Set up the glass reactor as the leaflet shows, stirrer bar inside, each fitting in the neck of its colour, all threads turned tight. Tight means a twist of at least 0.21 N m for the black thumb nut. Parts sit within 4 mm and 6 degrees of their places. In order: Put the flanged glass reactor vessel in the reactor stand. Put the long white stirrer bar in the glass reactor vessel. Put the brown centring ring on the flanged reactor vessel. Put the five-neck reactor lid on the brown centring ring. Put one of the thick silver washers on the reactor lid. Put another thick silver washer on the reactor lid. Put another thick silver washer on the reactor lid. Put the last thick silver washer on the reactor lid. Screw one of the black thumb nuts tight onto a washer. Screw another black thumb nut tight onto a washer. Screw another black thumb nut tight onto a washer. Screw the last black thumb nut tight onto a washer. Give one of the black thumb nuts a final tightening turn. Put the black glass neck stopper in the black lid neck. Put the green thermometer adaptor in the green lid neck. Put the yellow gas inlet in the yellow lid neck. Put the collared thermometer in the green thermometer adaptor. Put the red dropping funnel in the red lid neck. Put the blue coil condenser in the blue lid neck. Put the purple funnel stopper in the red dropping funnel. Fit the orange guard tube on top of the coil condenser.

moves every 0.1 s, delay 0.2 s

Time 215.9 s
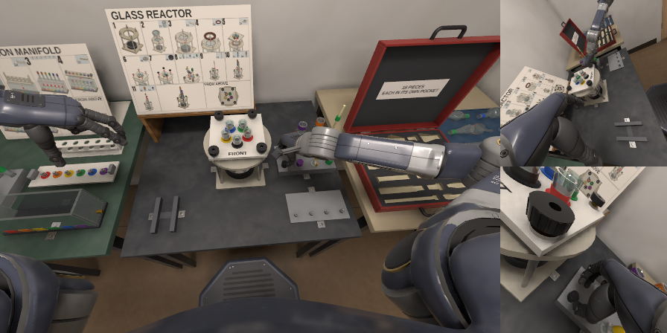C558 R531642349500600500474500597033t515523624i523571625m506571625r490541566l479540559e609574294 L419580311500600500414500449096t515511623i524395624m506395625r490460566l478461559e373576244

R501515499t500503500i500496500m500497500r500499500e498508500
R500508499t500504500i500495500m500496500
Rt500503500i500495500m500496500
R501500499i500495500m500496500
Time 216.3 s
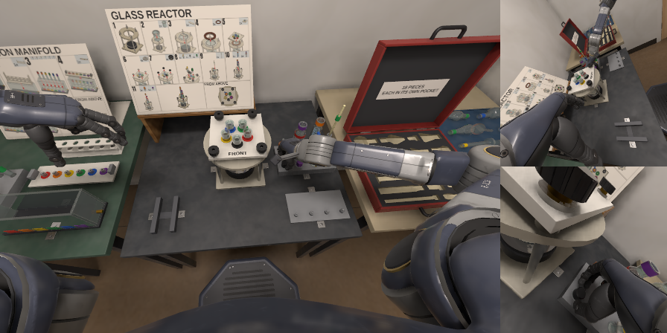C558 R531649348500600500474500597027t515526624i523568626m506568625r490540566l479540559e609577293 L419580311500600500414500449096t515511623i524395624m506395625r490460566l478461559e373576244

Rt500503500i500494500m500496500r500501500
Rt500503500i500494500m500496500
Rt500499500i500499499m500496500
Ri500500499m500495500
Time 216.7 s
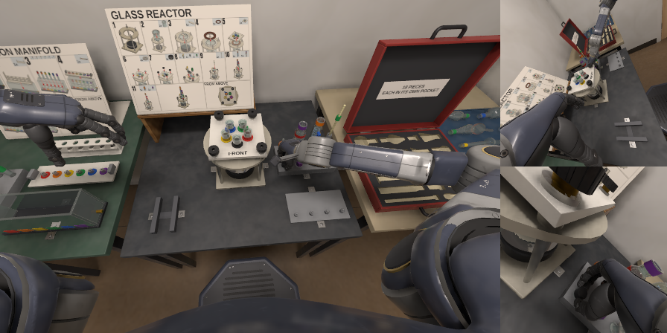C558 R531649348500600500474500597019t515529624i524562626m506564625r490540566l479540559e609577293 L419580311500600500414500449096t515511623i524395624m506395625r490460566l478461559e373576244

Rt501506499i499496499m500499499r500500499
Rt501514497i499492498m500497498r500500497l500500498
R500498499t501511498i499493499l501500497
R500492499t501511497i499493498m500496498r500500497
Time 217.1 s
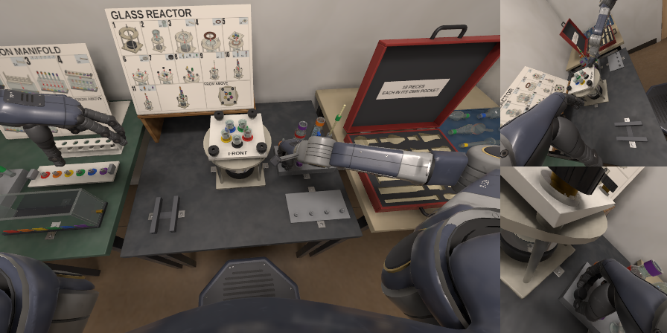C558 R531649348500600500474500597018t515528624i524561625m506562625r490540566l479540559e609577293 L419580311500600500414500449096t515511623i524395624m506395625r490460566l478461559e373576244

R500484500t501511497r500500497l501501498
R501475500r500500497l500500498
R500468499500501500500r500500497l500500498e502478504
R497456499500502500500r500500497l500500498e500471507
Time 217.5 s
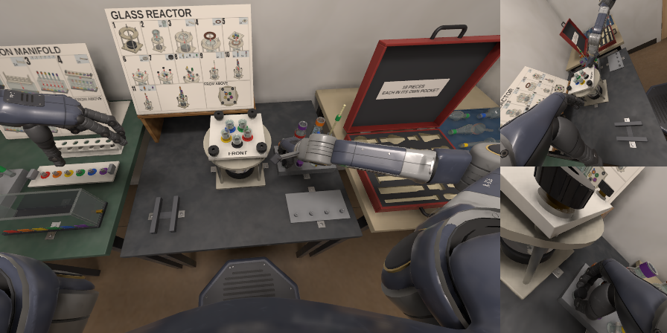C558 R531644349500600500474500597017t515530624i524560626m506562625r490540562l479540556e610573293 L419580311500600500414500449096t515511623i524395624m506395625r490460566l478461559e373576244

R493446498500503500500e497468509
R487442497500504500500t501512496i499492497m500495498r500501497l500501498e492468513
R481442497500504500500t501514496l500501498e486467517 Le500499500
R473445496500504500500t502515496i498491497m500494498e479468522
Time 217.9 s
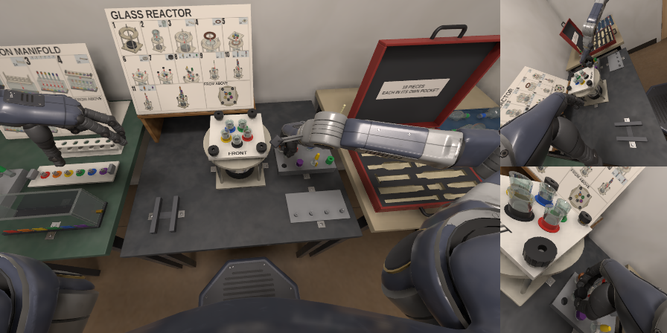C558 R529624348500600500478500598016t515530624i524560626m506562625r490540559l479540554e608560297 L419580311500600500414500449096t515511623i524395624m506395625r490460566l478461559e373576244

R466449495500505500500t502516495i498491497r499501499l500501498e469471527
R459455494500505500500e459474530
R454463492500504500500r499501499e453476529
R454475492499503500500e453481525
